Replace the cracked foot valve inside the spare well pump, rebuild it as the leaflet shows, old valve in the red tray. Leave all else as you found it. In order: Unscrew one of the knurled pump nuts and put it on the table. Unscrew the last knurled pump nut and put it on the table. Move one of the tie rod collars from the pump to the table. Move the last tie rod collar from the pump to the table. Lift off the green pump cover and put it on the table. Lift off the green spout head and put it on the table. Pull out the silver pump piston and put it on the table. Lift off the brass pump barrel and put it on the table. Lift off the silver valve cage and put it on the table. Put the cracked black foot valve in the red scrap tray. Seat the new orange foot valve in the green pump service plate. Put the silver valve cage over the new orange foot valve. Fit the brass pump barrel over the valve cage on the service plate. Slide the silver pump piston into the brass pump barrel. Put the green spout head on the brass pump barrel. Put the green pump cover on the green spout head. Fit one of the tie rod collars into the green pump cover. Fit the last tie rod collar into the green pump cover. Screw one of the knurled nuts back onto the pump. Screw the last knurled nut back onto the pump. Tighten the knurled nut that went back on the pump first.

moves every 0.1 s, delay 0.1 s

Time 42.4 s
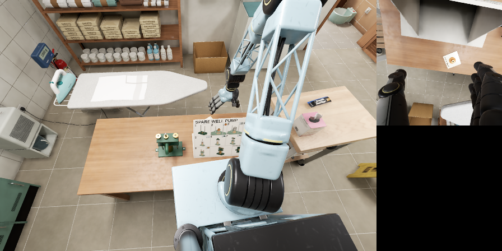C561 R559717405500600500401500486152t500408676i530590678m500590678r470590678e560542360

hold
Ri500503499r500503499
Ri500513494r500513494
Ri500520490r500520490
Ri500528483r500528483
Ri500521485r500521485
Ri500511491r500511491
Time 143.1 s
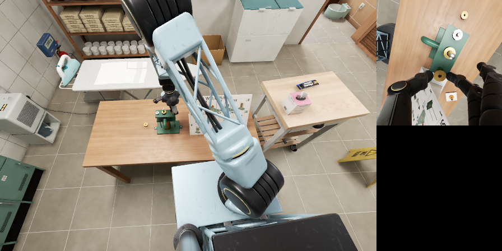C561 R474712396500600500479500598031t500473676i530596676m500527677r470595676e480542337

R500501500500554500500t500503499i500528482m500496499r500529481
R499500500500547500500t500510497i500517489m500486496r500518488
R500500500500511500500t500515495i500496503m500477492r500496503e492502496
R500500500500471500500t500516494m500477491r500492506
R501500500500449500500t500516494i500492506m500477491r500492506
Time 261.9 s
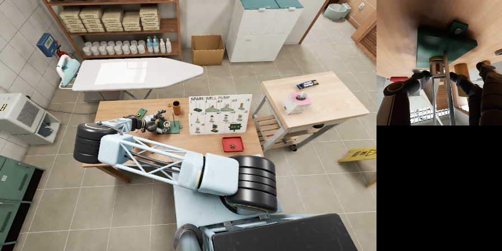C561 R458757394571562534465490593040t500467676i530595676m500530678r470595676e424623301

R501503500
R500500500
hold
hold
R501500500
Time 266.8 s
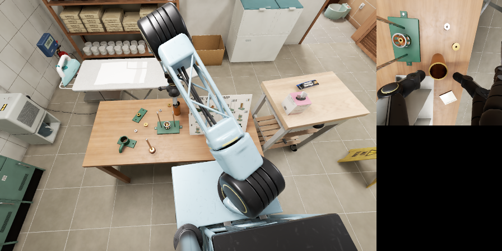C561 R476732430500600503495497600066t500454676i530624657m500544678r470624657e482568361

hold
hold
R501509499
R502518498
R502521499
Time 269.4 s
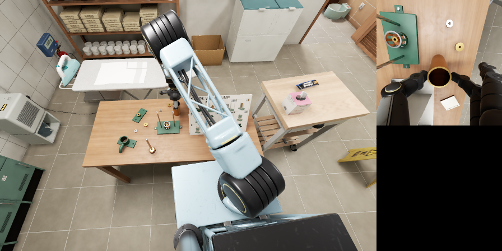C561 R477741429500600503495497600049t500463675i530599675m500535678r470599675e482574364

R500484499
R499469497
R495458490499500500500
R490457481498500500500
R483466472496500500500
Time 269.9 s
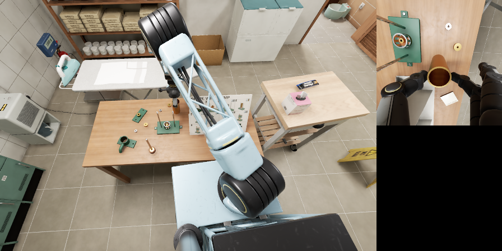C561 R475729426500600502495498600049t500463675i530599675m500535678r470599675e482563357

R478477464494500500500
R476488459493501499500
R476493459493500499500
R478496462494500500500e485495483
R481497468495500500500e488497487
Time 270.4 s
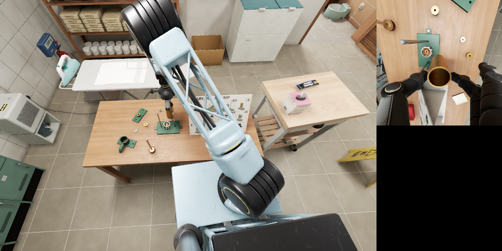C561 R464721408501600493495507600049t500463675i530599675m500535678r470599675e476556347

R488502480e492501494
R495507490498500500500
R499507497
R500503499
R500500499
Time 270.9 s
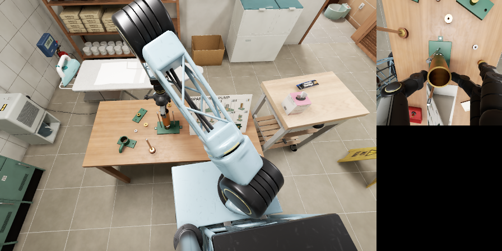C561 R459723400500599489495511599049t500463675i530599675m500535678r470599675e473558345

hold
hold
hold
hold
hold
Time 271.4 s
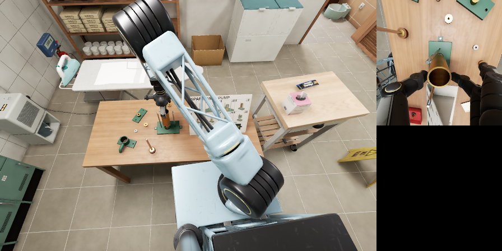C561 R459724400500599489495511599049t500463675i530599675m500535678r470599675e473558346

hold
hold
R500499500
hold
hold
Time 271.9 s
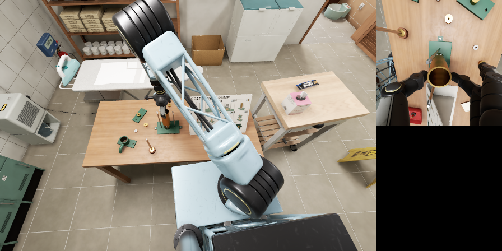C561 R459724400500599489495511599049t500463675i530599675m500535678r470599675e473558346

hold
hold
R501500500
R501502499
R501504499
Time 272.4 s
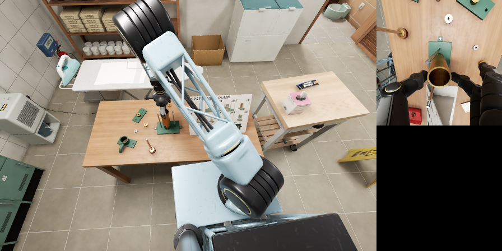C561 R459725400500599489495511599049t500463675i530599675m500535678r470599675e473558346

R500504499
R500504499
R500504498
R501503498501500500500
R501503497502500500500
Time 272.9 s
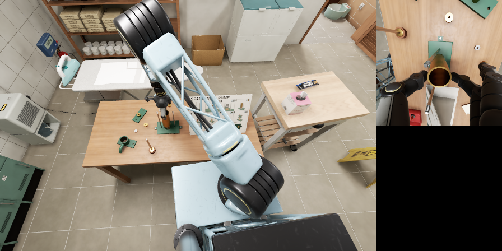C561 R459728399500599489496511599049t500463675i530599675m500535678r470599675e473560347

R500502496503500500500
R500502495504500500500
R500501495505500501500
R501501494505500501500
R501500494505500500500
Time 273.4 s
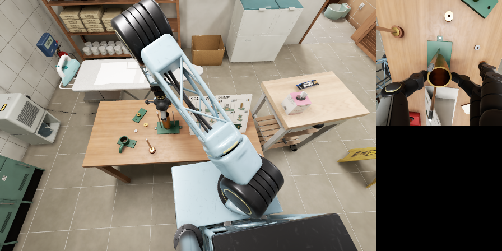C561 R459730397500600496496504600049t500463675i530599675m500535678r470599675e472559346

R501501494505500500500
R500502495504500500500
R501503497
R500503498501500500500
R500504499501500500500
